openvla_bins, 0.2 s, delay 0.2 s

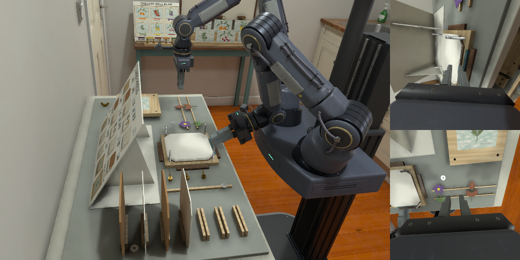R -57 -178 1210, -7 84 53, -18 -54 83, 20. L 71 32 1084, -90 43 8, 40 73 56, 14. Base. Camera 656, 7 -84 -53

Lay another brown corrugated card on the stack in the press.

128 128 128 128 128 128 47 132 119 122 128 128 128 32 128 128 128
